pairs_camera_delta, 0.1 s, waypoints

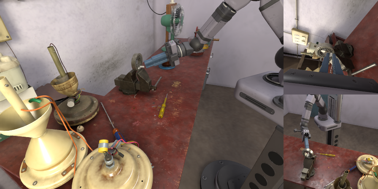R 29 -163 811, -93 35 11, 32 65 68, 13. Camera 468, -6 -84 -54

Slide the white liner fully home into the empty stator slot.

position x=+4 y=+3 z=-5 rotation rx=+4.0 ry=+8.0 rz=+8.3 grip=+4
